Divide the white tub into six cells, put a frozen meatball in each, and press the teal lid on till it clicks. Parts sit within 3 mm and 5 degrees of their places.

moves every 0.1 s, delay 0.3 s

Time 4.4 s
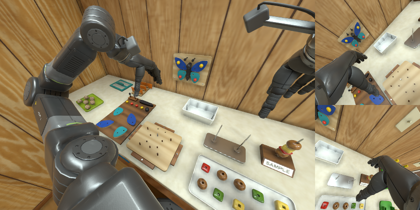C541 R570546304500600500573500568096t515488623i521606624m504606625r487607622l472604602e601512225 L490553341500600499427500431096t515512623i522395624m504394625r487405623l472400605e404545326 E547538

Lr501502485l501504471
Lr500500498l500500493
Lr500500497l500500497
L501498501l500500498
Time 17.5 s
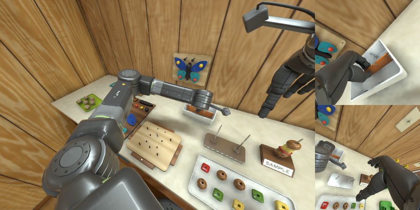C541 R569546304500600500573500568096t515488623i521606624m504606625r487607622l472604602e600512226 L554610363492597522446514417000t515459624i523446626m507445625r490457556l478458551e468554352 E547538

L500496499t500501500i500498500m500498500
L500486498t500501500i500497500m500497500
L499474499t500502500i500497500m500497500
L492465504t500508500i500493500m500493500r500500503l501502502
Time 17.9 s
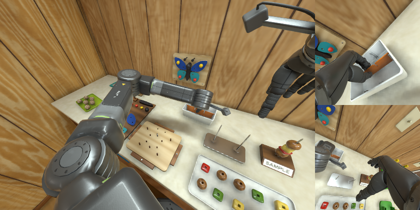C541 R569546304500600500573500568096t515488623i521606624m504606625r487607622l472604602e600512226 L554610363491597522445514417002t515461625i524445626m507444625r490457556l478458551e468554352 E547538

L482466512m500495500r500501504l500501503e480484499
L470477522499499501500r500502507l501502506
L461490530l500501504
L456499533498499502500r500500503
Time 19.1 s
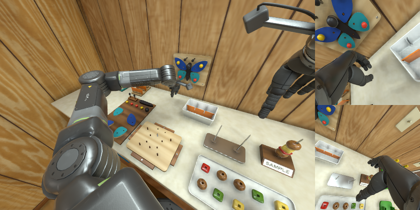C541 R570546304500600500573500568096t515488623i521606624m504606625r487607622l472604602e601513225 L516597392488598518447509416017t515469625i523437626m507437625r490459566l478460559e431551345 E547538

L456499534499499501500
L455499534499499501500
L455498533499499501500
L455498533499499501500
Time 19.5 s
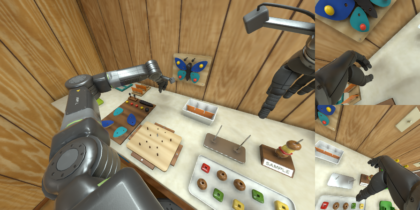C541 R570546304500600500573500568096t515488623i521606624m504606625r487607622l472604602e601513225 L498597406486598516448506415017t515469625i523437626m507437625r490460566l479461560e422553341 E547538

L456499533499499501500
L456499534499499502500
L456498533499499502500
L456498533499499501500
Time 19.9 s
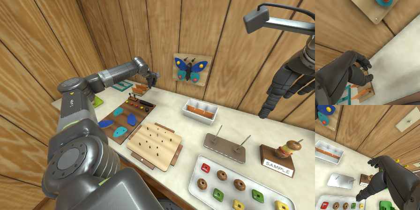C541 R570546304500600500573500568096t515488623i521606624m504606625r487607622l472604602e601513225 L480597420485598513449504414017t515469625i523437626m507437625r490460566l479461560e419553338 E547538

L457499531499499501500
L464499526
L475498519500499501500e510496507
L486497510
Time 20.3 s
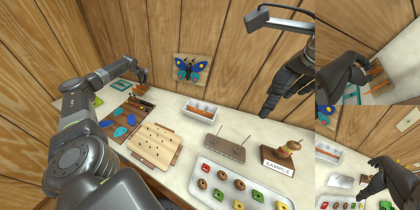C541 R570546304500600500573500568096t515488623i521606624m504606625r487607622l472604602e601513225 L463597434483598511450501413017t515469625i523437626m507437625r490460566l479461560e420553339 E547538

L495497503
hold
hold
hold
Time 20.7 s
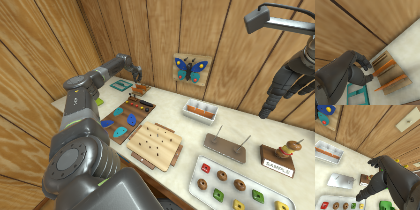C541 R570546304500600500573500568096t515488623i521606624m504606625r487607622l472604602e601513225 L456597439482598510451500413017t515469625i523437626m507437625r490460566l479461560e423552341 E547538

L501510499
L501521500t500496500i500503500m500502501
L501527500t500494500i500506500m500504501
L501524499500500500500t500494500m500505500
L501514498t500494500i500506500m500506500
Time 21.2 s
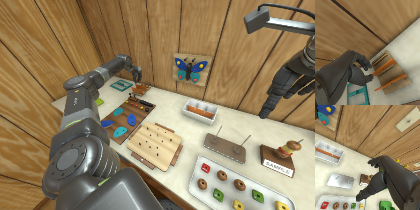C541 R570546304500600500573500568096t515488623i521606624m504606625r487607622l472604602e601513225 L456600439482598511451500413017t515469625i523437626m507437625r490460566l479461560e423553341 E547538

L500505498t500494500i500506500m500506500
Lt500494500i500506500m500506500
L500498498t500497499i500502499m499502499
Lt501491497i499504498m499503498r500499499l500500499
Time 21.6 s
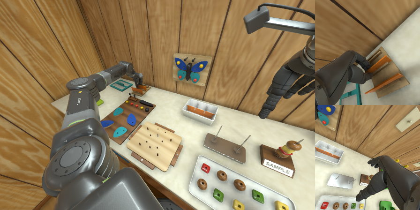C541 R570546304500600500573500568096t515488623i521606624m504606625r487607622l472604602e601513225 L456608439482598510451500413004t515462625i524444626m507443626r490460566l479461560e424555341 E547538

Lt502485494i498506497m499505496r500500497l500500497
Lt502482493i498507497m500507496l501500497
Lt502484493r500500497
Lt502484494i498509497m499508497r500500497l501499497
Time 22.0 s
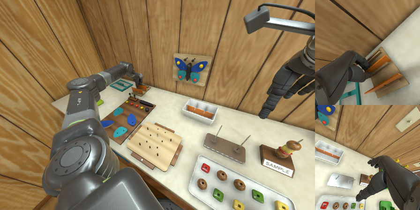C541 R570546304500600500573500568096t515488623i521606624m504606625r487607622l472604602e601513225 L456608439482598510451500413000t515460625i524446626m506446626r490460565l479461559e424555341 E547538

Lr500500497
L500496499m499508496r500500497
L500487499r500500497l500500498
L501475498
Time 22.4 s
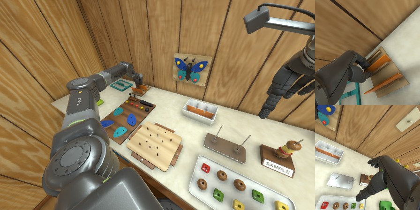C541 R570546304500600500573500568096t515488623i521606624m504606625r487607622l472604602e601513225 L456608439482598510451500413000t515459624i523446626m506446625r490460562l480461555e424555341 E547538

L503461496r500499498l500500498
L507454493500502500500
L519463485500508501500
L532480475500515501500m499507497r499499499l500499499
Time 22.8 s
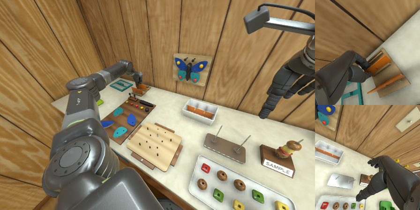C541 R570546304500600500573500568096t515488623i521606624m504606625r487607622l472604602e601513225 L456602439482598510451500413000t515459624i523447626m506446625r491460559l479460553e423553341 E547538

L541493468500519501500
L545498465501521501500
L547500464501521501500r500499499l500499499
L547500465501520501500
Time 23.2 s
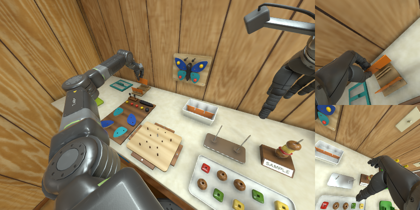C541 R570546304500600500573500568096t515488623i521606624m504606625r487607622l472604602e601513225 L465591433483598513439500420000t515459624i523447626m506446625r490459557l479460552e421552340 E547538

L547500465500521500500e501498502
L547500465500521500500e504497504
L547499464501521500500e506497504
L546500464501520500500e509498506
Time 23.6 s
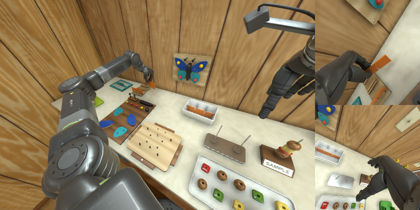C541 R570546304500600500573500568096t515488623i521606624m504606625r487607622l472604602e601513225 L484591420485597519419500441000t515459624i523447626m506446625r490458556l478459551e420553339 E547538

L546499465501520500500
L546500465501521500500
L546500464501521500500
L546500465501520500500
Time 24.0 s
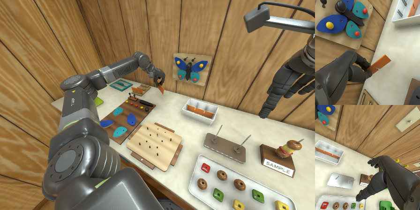C541 R570546304500600500573500568096t515488623i521606624m504606625r487607622l472604602e601513225 L503591406491597524406500466000t515459624i523447626m506446625r490458556l478459551e423551341 E547538

L547500465501520500500
L546500465501520500500e524496510
L546499465501521499500e527495510
L546499465501521499500t501484494r500499499
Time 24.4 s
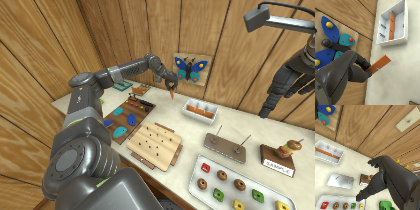C541 R570546304500600500573500568096t515488623i521606624m504606625r487607622l472604602e601512225 L521592392498596527400499494000t515459624i523447626m506446625r490458556l478459551e431551345 E547538

L545500466501520500500
L546500465501520500500
L546500465501520499500
L544500466501520499500e539500506
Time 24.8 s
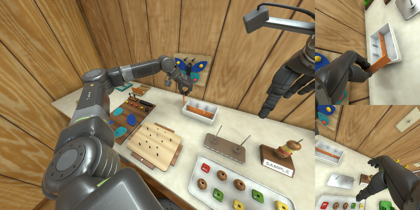C541 R570546304500600500573500568096t515488623i521606624m504606625r487607622l472604602e601513225 L540592379506596528403500523000t515459624i523447626m506446625r490457556l478458551e443549349 E547538

L537499472501517499500e532498503
L527498479501513499500
L515498488
L505500494
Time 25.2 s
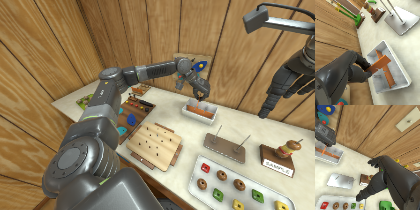C541 R569546304500600500573500568096t515488623i521606624m504606625r487607622l472604602e600512225 L558593366514595526413499549000t514459624i523447626m506446625r490457556l478458551e458549352 E547538

hold
hold
hold
hold
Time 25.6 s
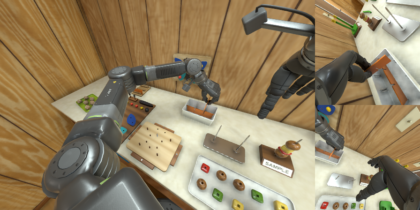C541 R570546304500600500573500568096t515488623i521606624m504606625r487607622l472604602e600513226 L564593362517595526417500556000t514459624i523447626m506446625r490457556l478458551e462550352 E547538

L499505499497501497500
L498510499494501494500
L498513500
L499510499498500498500
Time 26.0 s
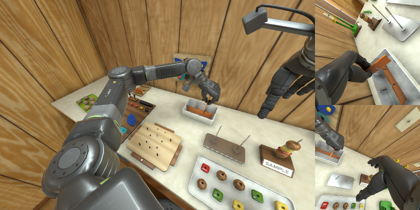C541 R570546304500600500573500568096t515488623i521606624m504606625r487607622l472604602e600513226 L564594362519595524417502556000t514459624i523447626m506446625r490457556l478458551e461551352 E547538

L500508498
L500507498
L501506499502500498500
L500505499505500497500
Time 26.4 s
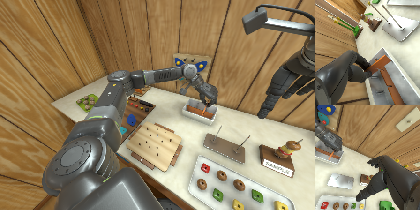C541 R570546304500600500573500568096t515488623i521606624m504606625r487607622l472604602e601513225 L564599362523595520418508556000t514459624i523447626m506446625r490457556l478458551e459555352 E547538

L500504499506500497500
L500503499505500497500
L501503499502500499500
L501503500499500500500
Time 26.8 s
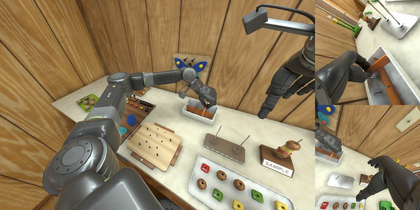C541 R570546304500600500573500568096t515488623i521606624m504606625r487607622l472604602e600513225 L564601362526593525418507557000t514459624i523447626m506446625r490457556l478458551e458556352 E547538

L501502500496500502500
L501502500495500504500
L501501500493500505500
L501502500493500505500
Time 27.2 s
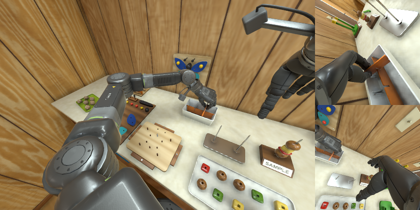C541 R570546304500600500573500568096t515488623i521606624m504606625r487607622l472604602e601513226 L564603363526594524418508556000t514459624i523447626m506446625r490457556l478458551e458557352 E547538

L501503500494500504500
L501505499
L500508500498500501500e505501501
L500511500498500501500
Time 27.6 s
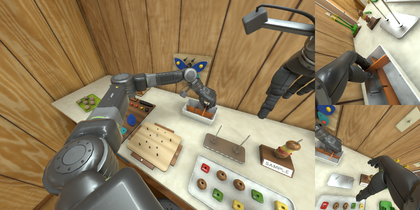C541 R570546304500600500573500568096t515488623i521606624m504606625r487607622l472604602e600513226 L565605363520597515417508556000t514459624i523447626m506446625r490457556l478458551e462557352 E547538

L500511500498500502500
L501509499t501484494i498509496m500506497
L500505499499500501500
hold
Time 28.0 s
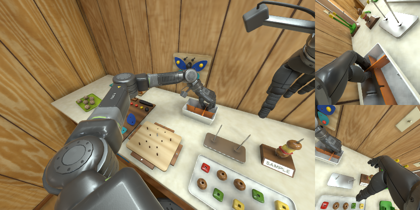C541 R569545303500600500573500568096t515488623i521606624m504606625r487607622l472604602e600512225 L564608363518598512417508556000t514459624i523447626m506446625r490457556l478458551e464558352 E547538

hold
hold
hold
Lt501488496i499507497m500505498
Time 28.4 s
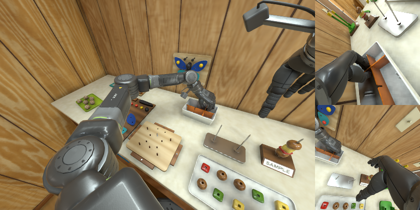C541 R569545304500600500573500568096t515488623i521606624m504606625r487607622l472604602e600512225 L565610363517598511417508555000t514460625i523446625m507446625r490457556l478458551e464558352 E547538

L500498498t500496499i500502499m500502499
Lt500501500i500499500m500499500
L500496499t500501500
L500485499t500502500i499498500m500498500
L499473500t500502500i500498500m500497500
L493464502500497500500t500506500i500494500m500494500r500501501l500501501
L485465507500494500500t500507500i500493500m500494500r500501502
L471475515501488500500t501506500i500495500r500501505l500501504e469486498
